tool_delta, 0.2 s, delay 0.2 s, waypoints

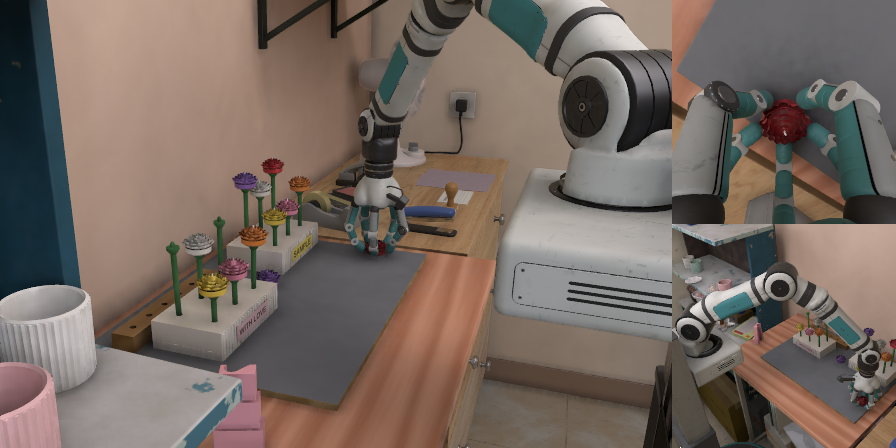R 91 489 1324, 0 100 0, -88 0 48, 45, tips 0 -30 147, 31 -10 146, 18 25 147, -18 25 147, -29 -9 147. Base. Camera 521, 0 32 95, 100 -1 0

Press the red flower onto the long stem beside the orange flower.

R509503481500500499483t500509496i485505494m491488494r509487493l515505493 B500499500
